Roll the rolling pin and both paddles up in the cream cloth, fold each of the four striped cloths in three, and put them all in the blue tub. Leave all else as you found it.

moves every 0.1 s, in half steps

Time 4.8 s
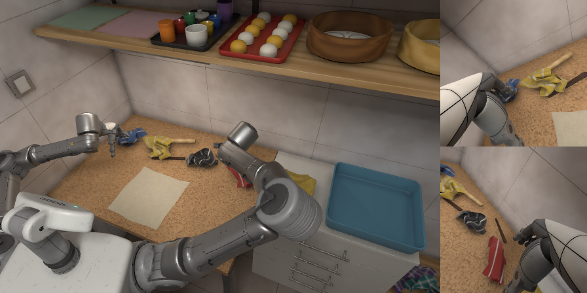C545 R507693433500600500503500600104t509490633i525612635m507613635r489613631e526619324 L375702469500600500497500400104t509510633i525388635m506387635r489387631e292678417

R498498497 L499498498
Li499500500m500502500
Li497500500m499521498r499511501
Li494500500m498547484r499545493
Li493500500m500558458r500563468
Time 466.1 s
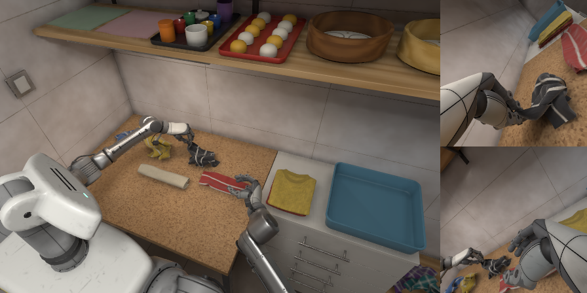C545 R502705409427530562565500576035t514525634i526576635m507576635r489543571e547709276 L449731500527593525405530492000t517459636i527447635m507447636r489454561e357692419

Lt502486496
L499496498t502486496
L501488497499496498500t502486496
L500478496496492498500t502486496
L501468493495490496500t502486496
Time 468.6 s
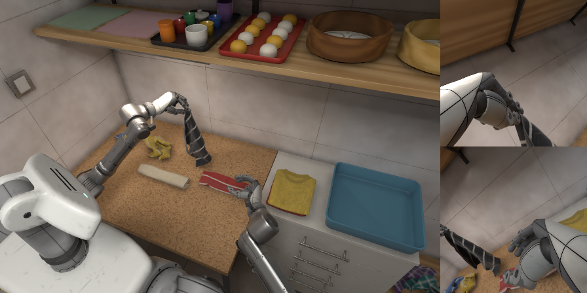C545 R502705409427530562565500576035t514525634i526576635m507576635r489543571e547709276 L456667481559570540447571453000t517459636i526448635m506448635r489454560e359705409

L511446455501488497500t503476491
L512448447500488500500t503478492r500499500
L512450440500486500500t503476491
L512456436500486500500t503476491
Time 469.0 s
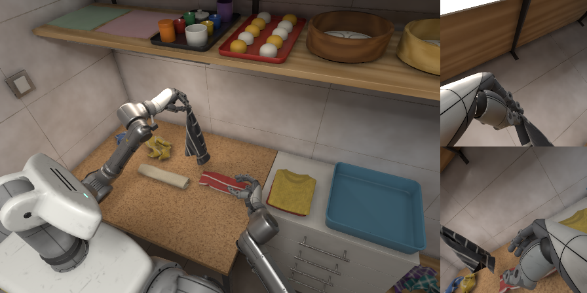C545 R502705409427530562565500576035t514525634i526576635m507576635r489543571e547709276 L459656471556570545453571449000t517459636i526448635m506449635r489453560e368706409

L513464433500488500500t503476491
L512476431501492502500t503476491
L512486431499494503500t503476491
L511494434494494506500t503476491
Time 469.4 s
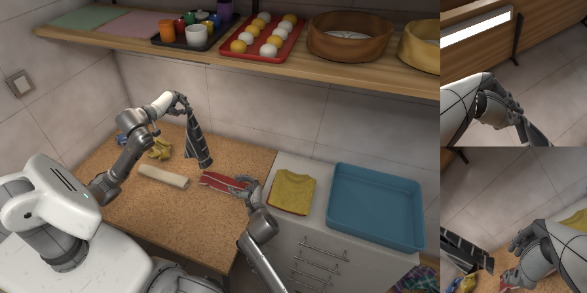C545 R502705409427530562565500576035t514525634i526576635m507576635r489543571e547709276 L461651459553569549456572446000t517459636i526448635m506449635r489453560e376707408

L511498434489494509500t503476491
L511500434482496513500t503476491
L513502433478496517500t503476491
L512504436476498518500t503476491
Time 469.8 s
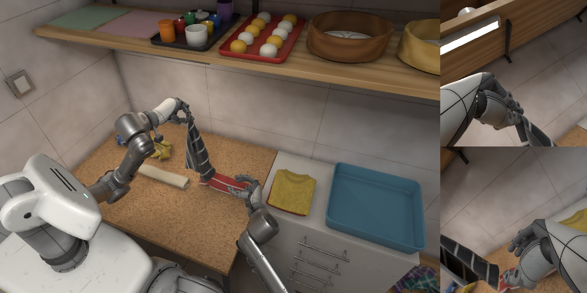C545 R502705409427530562565500576035t514525634i526576635m507576635r489543571e547709276 L464652443544579543453561436000t517459636i526447635m506449635r489453560e386703410

L510506441476498518500t503476491
L507508452478498517500t503477491
L504508463483500514500t503477491
L501504477491500508500t503477491
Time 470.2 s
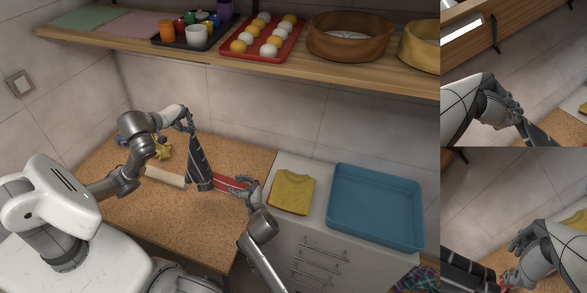C545 R503705409427530562565500576035t514525634i526576635m507576635r489543571e547709276 L465654433534589531448545428000t517458636i526447635m506449635r489453560e397698411

Lt503479493i497509497m500508496
L496498498498500501500t502485496i498506498m500505498
Lt502486496
Lt502487496i497506498
